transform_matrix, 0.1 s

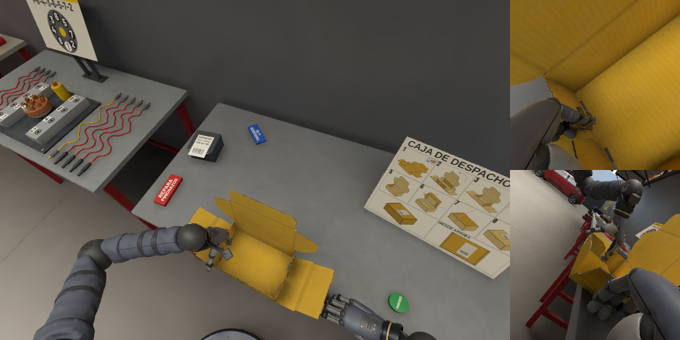R 424 -231 849, 0 46 -89, 1 89 46, 43, tips 15 18 124, 21 76 126, 4 76 125, -13 77 122, -27 78 109. L 439 167 846, -36 -2 -93, -93 1 36, 96, tips 16 15 121, 21 -103 125, 3 -106 125, -13 -100 122, -28 -100 105. Base. Camera 315 -111 1702, 46 31 -83, 45 -89 -8
right matrix: -1.000 0.013 0.004 0.424 0.013 0.889 0.458 -0.231 0.002 0.458 -0.889 0.849; gripper: 0.043; thumb: 0.015 0.018 0.124; index: 0.021 0.076 0.126; middle: 0.004 0.076 0.125; ring: -0.013 0.077 0.122; little: -0.027 0.078 0.109
left matrix: -0.005 -0.934 -0.357 0.439 -1.000 0.012 -0.015 0.167 0.019 0.356 -0.934 0.846; gripper: 0.096; thumb: 0.016 0.015 0.121; index: 0.021 -0.103 0.125; middle: 0.003 -0.106 0.125; ring: -0.013 -0.100 0.122; little: -0.028 -0.100 0.105
base: 0.000 0.000 0.000

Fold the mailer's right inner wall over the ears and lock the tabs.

right matrix: -1.000 0.010 0.009 0.424 0.013 0.846 0.533 -0.211 -0.002 0.533 -0.846 0.866; gripper: 0.060; thumb: 0.015 0.009 0.124; index: 0.021 0.084 0.126; middle: 0.004 0.087 0.125; ring: -0.013 0.085 0.122; little: -0.027 0.086 0.109
left matrix: -0.007 -0.934 -0.358 0.440 -1.000 0.012 -0.014 0.167 0.018 0.357 -0.934 0.845; thumb: 0.015 0.015 0.121; index: 0.021 -0.104 0.124; middle: 0.004 -0.104 0.125
